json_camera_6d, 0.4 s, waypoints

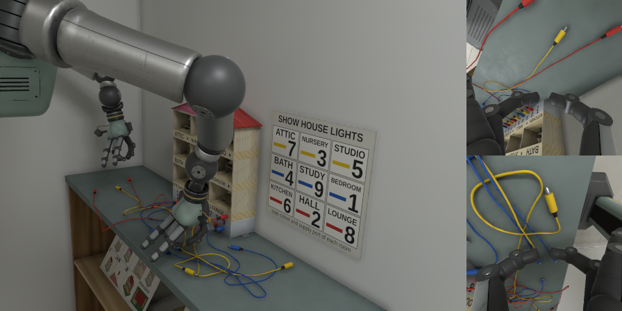R -124 230 1070, -22 89 41, -79 9 -61, 12, tips 0 -16 129, 23 100 132, 0 14 131, -23 103 129. L -386 16 1525, 21 97 16, 31 -22 93, 12, tips 0 16 129, 23 -102 129, 0 -14 131, -23 -103 129. Base. Camera 542, 4 -97 -25
{"right": {"position": [-0.124, 0.230, 1.070], "rotation": [0.575, 0.456, -0.680, -0.789, 0.088, -0.608], "gripper": 0.012, "thumb": [0.000, -0.016, 0.129], "index": [0.023, 0.100, 0.132], "middle": [0.000, 0.014, 0.131], "ring": [-0.023, 0.103, 0.129]}, "left": {"position": [-0.386, 0.016, 1.525], "rotation": [-0.928, 0.144, 0.343, 0.309, -0.218, 0.926], "gripper": 0.012, "thumb": [0.000, 0.016, 0.129], "index": [0.023, -0.102, 0.129], "middle": [0.000, -0.014, 0.131], "ring": [-0.023, -0.103, 0.129]}, "base": [0.000, 0.000, 0.000]}

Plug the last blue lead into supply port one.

{"right": {"position": [-0.125, 0.230, 1.071], "rotation": [0.575, 0.456, -0.680, -0.789, 0.089, -0.608], "gripper": 0.013, "thumb": [0.000, -0.016, 0.129], "index": [0.023, 0.103, 0.128], "middle": [0.000, 0.014, 0.131], "ring": [-0.023, 0.102, 0.130]}, "left": {"position": [-0.387, 0.016, 1.526], "rotation": [-0.928, 0.145, 0.343, 0.308, -0.217, 0.926], "gripper": 0.012, "thumb": [0.000, 0.015, 0.129], "index": [0.023, -0.103, 0.129], "middle": [0.000, -0.014, 0.131], "ring": [-0.023, -0.102, 0.129]}, "base": [0.000, 0.000, 0.130]}
